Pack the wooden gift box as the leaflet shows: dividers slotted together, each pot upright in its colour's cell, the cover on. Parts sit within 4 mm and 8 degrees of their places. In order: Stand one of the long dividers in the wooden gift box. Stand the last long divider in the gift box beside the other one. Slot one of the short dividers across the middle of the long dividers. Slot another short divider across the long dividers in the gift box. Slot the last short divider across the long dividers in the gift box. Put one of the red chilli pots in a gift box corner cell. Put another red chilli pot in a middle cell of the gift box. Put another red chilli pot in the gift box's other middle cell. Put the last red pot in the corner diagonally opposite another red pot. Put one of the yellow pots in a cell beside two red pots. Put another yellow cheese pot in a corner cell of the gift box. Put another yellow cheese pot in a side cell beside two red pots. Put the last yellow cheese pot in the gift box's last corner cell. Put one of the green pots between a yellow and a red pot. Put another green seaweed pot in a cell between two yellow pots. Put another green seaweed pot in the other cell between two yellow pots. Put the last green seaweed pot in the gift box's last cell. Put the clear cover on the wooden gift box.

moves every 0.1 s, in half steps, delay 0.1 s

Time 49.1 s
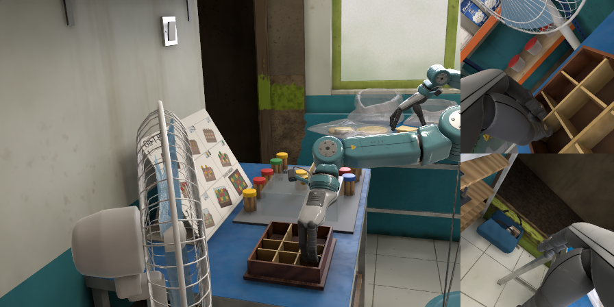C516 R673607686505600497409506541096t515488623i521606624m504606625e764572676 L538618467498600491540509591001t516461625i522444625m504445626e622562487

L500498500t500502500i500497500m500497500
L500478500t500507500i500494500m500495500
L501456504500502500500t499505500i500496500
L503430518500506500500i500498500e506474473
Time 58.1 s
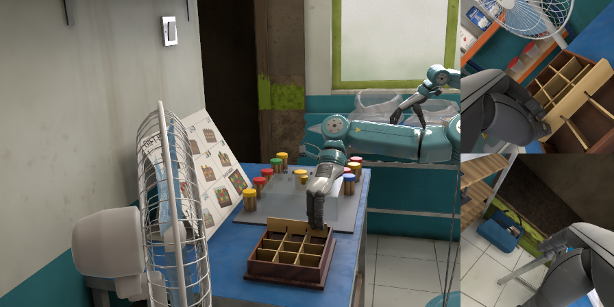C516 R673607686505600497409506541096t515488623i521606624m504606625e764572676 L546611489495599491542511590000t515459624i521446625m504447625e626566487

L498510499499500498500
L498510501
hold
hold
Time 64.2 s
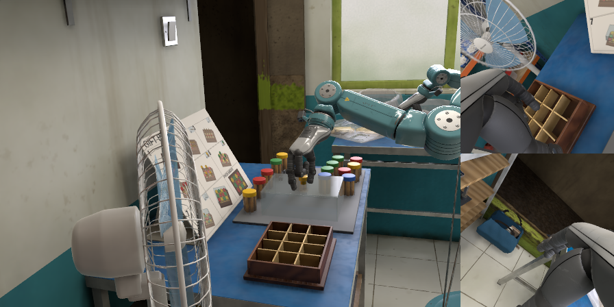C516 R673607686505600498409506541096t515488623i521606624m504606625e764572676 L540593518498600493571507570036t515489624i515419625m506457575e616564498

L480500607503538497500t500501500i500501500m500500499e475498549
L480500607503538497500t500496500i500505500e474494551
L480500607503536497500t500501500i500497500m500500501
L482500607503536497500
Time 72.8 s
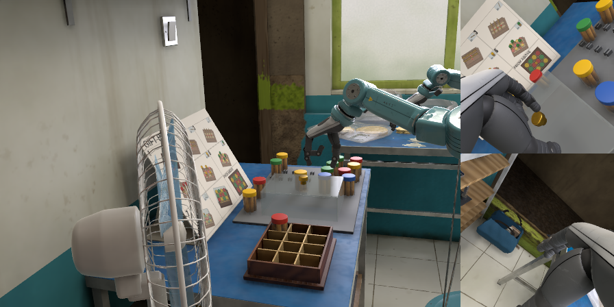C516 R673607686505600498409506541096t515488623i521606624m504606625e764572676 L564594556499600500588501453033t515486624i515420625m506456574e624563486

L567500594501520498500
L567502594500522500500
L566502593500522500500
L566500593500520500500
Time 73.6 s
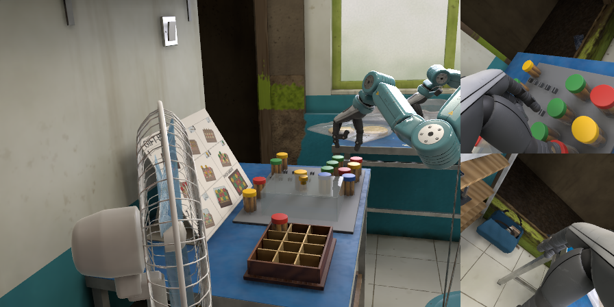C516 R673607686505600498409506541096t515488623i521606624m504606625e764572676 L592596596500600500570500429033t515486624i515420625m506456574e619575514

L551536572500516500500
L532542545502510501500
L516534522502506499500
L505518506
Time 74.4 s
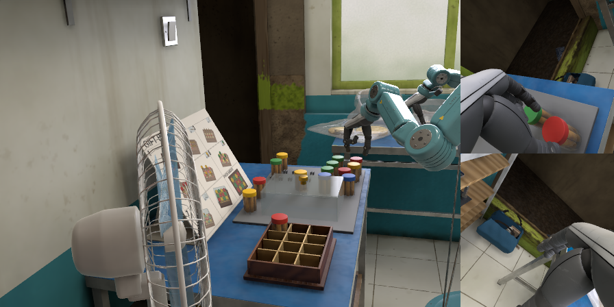C516 R673607686505600497409506541096t515488623i521606624m504606625e764572676 L601604610500600500562500422033t515486624i515420625m506456574e622580522

L500532500
L500536500t500495500i500505500
L498530499499500502500t500496500i500505500
L498518499t500496500i500505500
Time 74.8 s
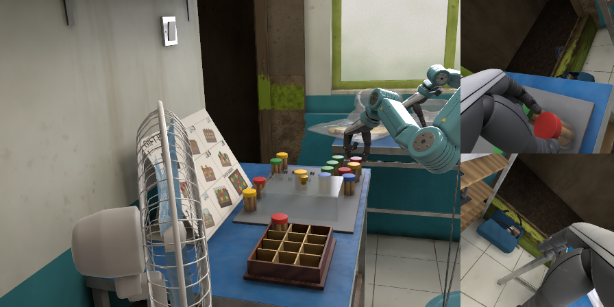C516 R673607686505600497409506541096t515488623i521606624m504606625e764572676 L601611610500600500562500422025t515481624i515426625m506456574e624581520

L500506500t500496500i500505500
Lt500496500i500505500
L500498500t500498499i500503499
L500480500t501494499i501507499m500500498
L499456498t500490498i501510498m500500497
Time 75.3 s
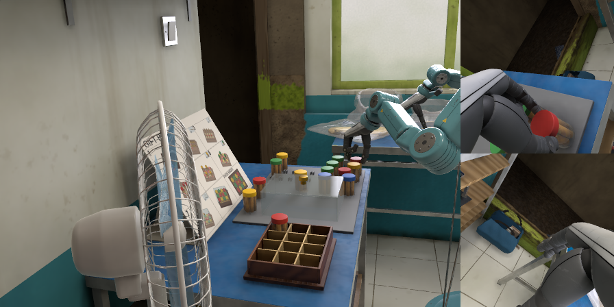C516 R673607686505600497409506541096t515488623i521606624m504606625e764572676 L601612610500600500562500422022t515479625i515429626m507456574e624581520

L495430494500498500500m500500497
L492412485500496500500t500489498i501510498m500500497
L482404469500494500500t501489498m500500497
L472410449498490499500m500500497
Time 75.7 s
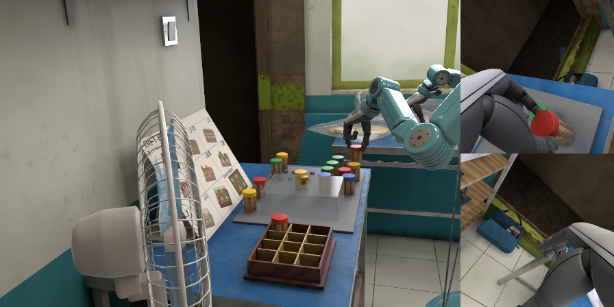C516 R673607686505600497409506541096t515488623i521606624m504606625e764572676 L600596607499600500563501423020t515479624i515430625m507456570e618576522

L461426429499486498500m500500497e471460460
L452444416501484498500
L445462406500482500500m500500497
L444478403498482499500
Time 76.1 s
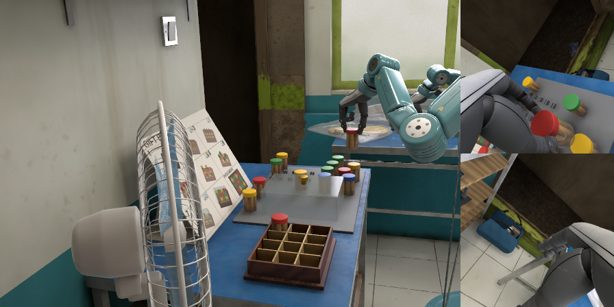C516 R673607686505600497409506541096t515488623i521606624m504606625e765572676 L591581592500600501571500430020t515478624i515430625m507456567e615569510

L444490401498482499500m500500497
L444498401500480500500
L443500401500480500500
L443500401500480500500m500499499
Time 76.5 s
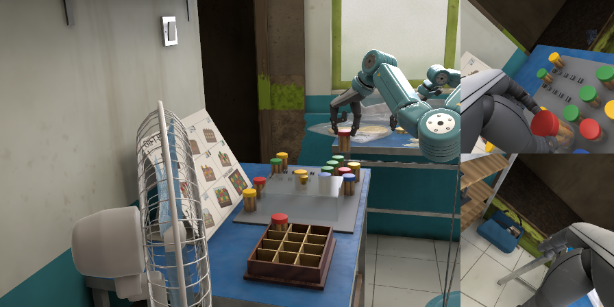C516 R673607686505600497409506541096t515488623i521606624m504606625e765572676 L580579571500600500580500440020t515478624i515430625m507456564e619564492

L443500401498480501500
L443500401498482501500
L443500401500482500500
L443500399500480500500
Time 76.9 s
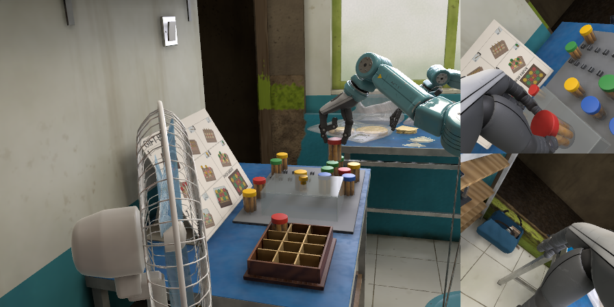C516 R673607686505600497409506541096t515488623i521606624m504606625e765572676 L569579552500600500587500451021t515478624i515430625m507455563e624558482

L443500399499480502500
L443500401499480502500
L443500401498480499500
L443500401498480499500
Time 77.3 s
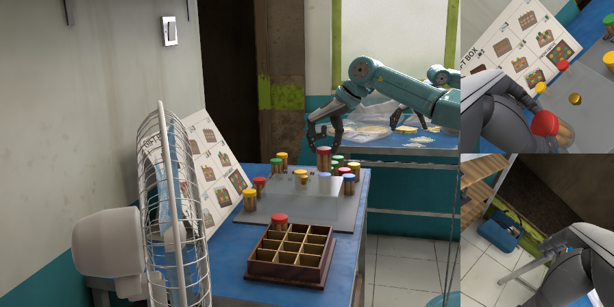C516 R673607686505600497409506541096t515488623i521606624m504606625e765572676 L557579531500600500593500463021t515478624i515430625m507455563e630551473

L444502401499480502500
L445504399499480502500
L444510401500482500500
L444518403498482499500
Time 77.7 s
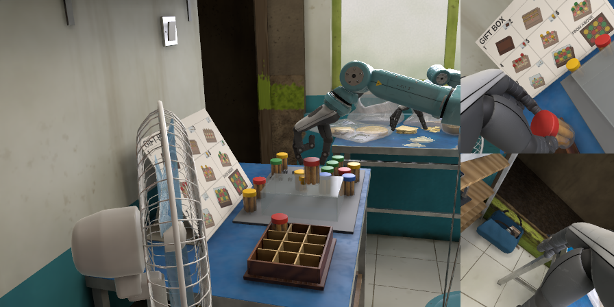C516 R673607686505600497409506541096t515488623i521606624m504606625e765572676 L545580509500600500597500477021t515478624i515430625m507455563e631547470

L448534411498482501500
L455548421498484501500
L470554449499490502500
L485548474499494502500
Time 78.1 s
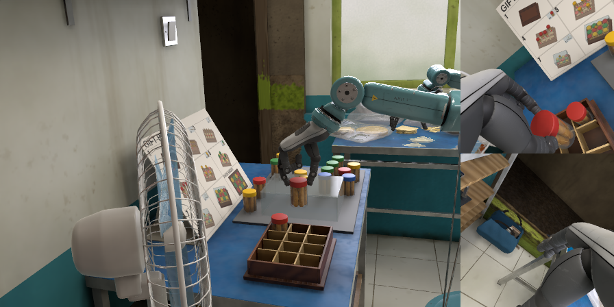C516 R673607686505600497409506541096t515488623i521606624m504606625e764572676 L534588489500600500600500490021t515478624i515430625m507455563e628549473

L494532492
hold
hold
hold
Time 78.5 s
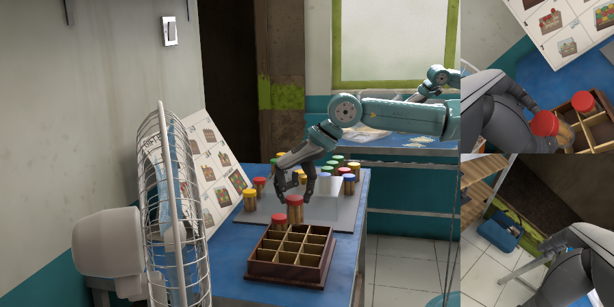C516 R673607686505600497409506541096t515488623i521606624m504606625e764572676 L533593487500600500600500492021t515478624i515430625m507455563e628551474

hold
hold
L500520500
L498538501
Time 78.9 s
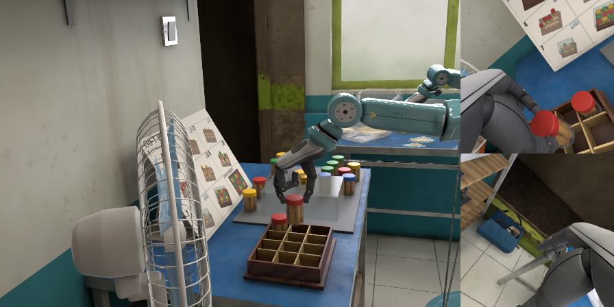C516 R673607686505600497409506541096t515488623i521606624m504606625e764572676 L533593487499600500600501492021t515478624i515430625m507455563e628551474

L498548501
L498548499499500502500
L500550500
L500548500
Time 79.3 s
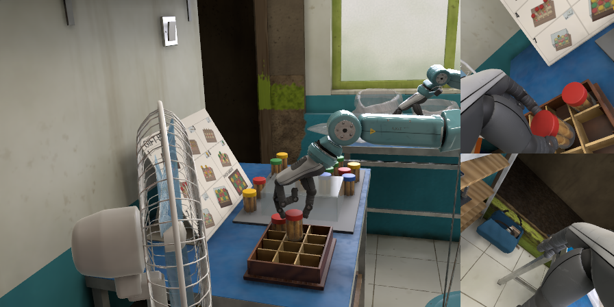C516 R673607686505600497409506541096t515488623i521606624m504606625e764572676 L532605487499600500600501492021t515478624i515430625m507455563e628556477

L500538500
L500526500
L500514500
hold
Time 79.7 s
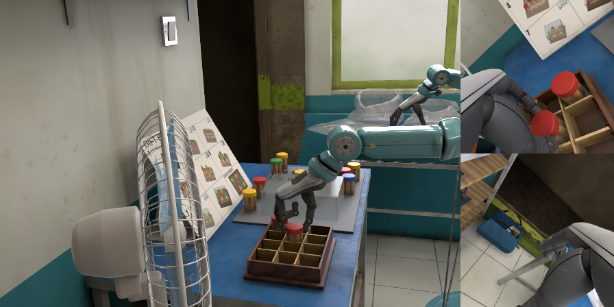C516 R673607686505600497409506541096t515488623i521606624m504606625e764572676 L532611487499600500600501492021t515478624i515430625m507455563e628559478

L500502500
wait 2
Lt501495499i501505499
L500500500t500501500i500501500
Li500499500
Lt500501500i500498500
Lt500502500i500498500
L500498500t500499500i500501500
L501482502t500505500i500494500m500500502
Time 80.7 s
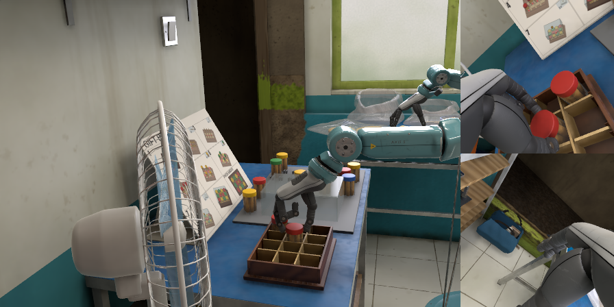C516 R673607686505600497409506541096t515488623i521606624m504606625e764572676 L532611487499600500600501492024t515481624i515427625m507455563e628559478

L507464512500504500500t500506500i500492500m500501506
L523460541500512500500
L540466569501520498500m500500506
L549476586501524498500i500499500m500500506
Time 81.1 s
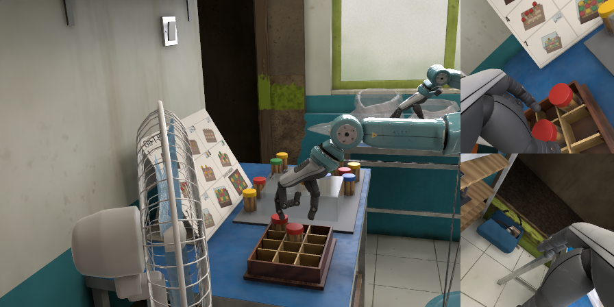C516 R673607686505600497409506541096t515488623i521606624m504606625e764572676 L537603495499600499599501484033t515486624i515420625m507456569e631556474

L552486596500526500500
L554494598500528500500
L556498599501530498500
L556500599502528499500
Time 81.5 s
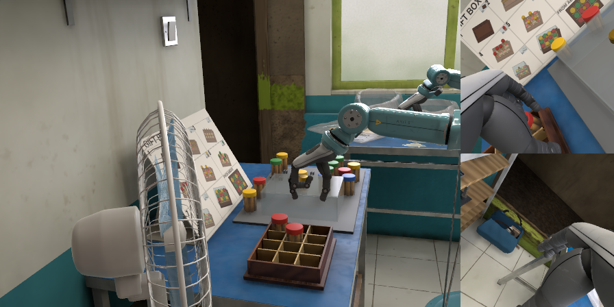C516 R673607686505600497409506541096t515488623i521606624m504606625e764572676 L548601515499600499594501465034t515487624i515420625m507456574e634557473

L554500598502528499500
L554500598501528498500
L554500598501528498500
L554500598501528498500
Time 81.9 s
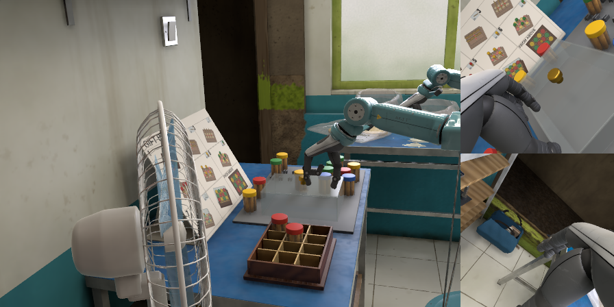C516 R673607686505600498409506541096t515488623i521606624m504606625e764572676 L559601536499600499585500447034t515487624i515420625m507456574e634560476

L556500597501528498500
L554500596500528500500
L554500598502528501500
L554500598502528499500
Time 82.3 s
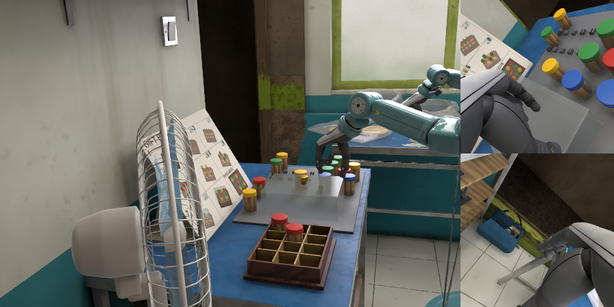C516 R673607686505600498409506541096t515488623i521606624m504606625e764572676 L569601554499600499574500433034t515487624i515420625m507456574e631565481

L554502596501528498500
L553506594500528500500
L550508591500526500500
L539510571501520498500
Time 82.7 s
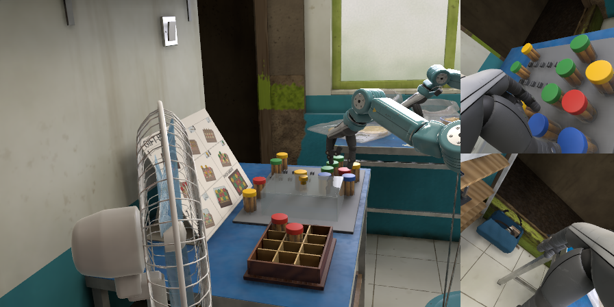C516 R673607686505600498409506541096t515488623i521606624m504606625e764572676 L581602577499600500557500418034t515487624i515420625m507456574e626573495

L527514548501514498500
L515510526
hold
L500500500
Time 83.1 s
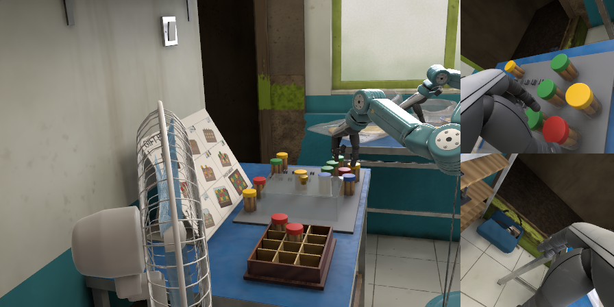C516 R673607686505600498409506541096t515488623i521606624m504606625e764572676 L585604584500600500552500414034t515487624i515420625m507456574e625575500

hold
hold
L500518500t500495500i500505500
L500534500
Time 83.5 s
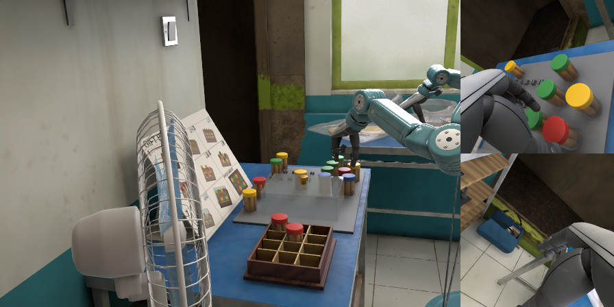C516 R673607686505600497409506541096t515488623i521606624m504606625e764572676 L585604584500600500552500414034t515487624i515420625m507456574e625575500

L500538500t500495500i500505500
L500530500t500496500i500505500
L500518500t500496500i500505500
L500506500i500505500
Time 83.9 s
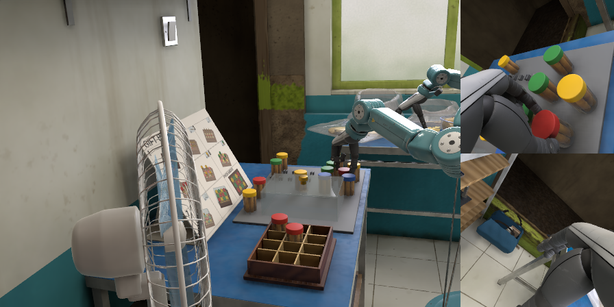C516 R673607686505600497409506541096t515488623i521606624m504606625e764572676 L585612584500600500552500414024t515480624i515427626m507456574e628577499

Lt500496500i500506500
L500496500t500499500i500503500
L500482500t501495499i501506498m500500499
L500460500t501490498i501509497m500500497
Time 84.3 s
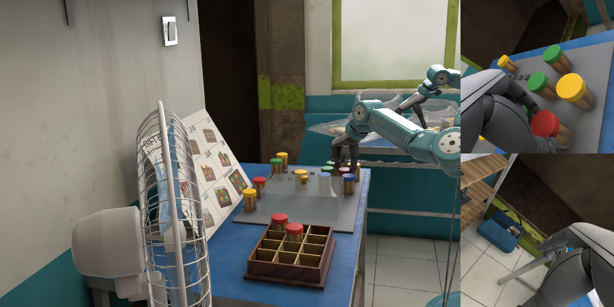C516 R673607686505600497409506541096t515488623i521606624m504606625e764572676 L585610584500600500552500414022t515480624i515430626m507456573e627577499

L497434495t501489498i501509498
L491416487500498500500i501510498m500500497
L484408470500492500500m500500497
L474410454500488500500m500500497
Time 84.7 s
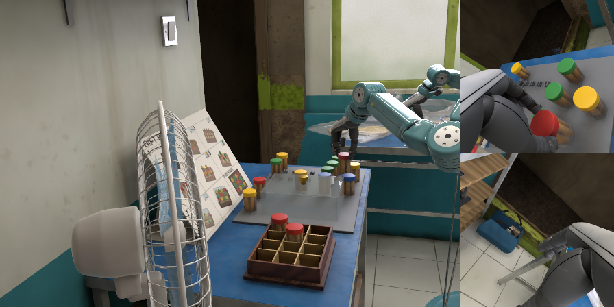C516 R673607686505600497409506541096t515488623i521606624m504606625e764572676 L583594581500600500554500416021t515479624i515430625m507456570e622571498

L466424435500484500500m500500497
L459442423500480500500
L454460413500478500500m500500497e511468449
L449476407498476499500
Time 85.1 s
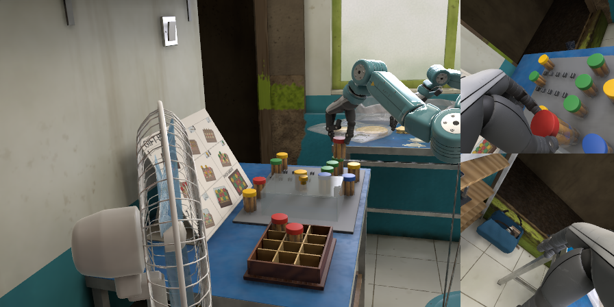C516 R673607686505600497409506541096t515488623i521606624m504606625e765572676 L575581565499600500565501424021t515479624i515430625m507456566e622563489

L448488403498476499500m500500497
L448494403500476500500
L448498403500476500500
L448500404500474500500m500499499
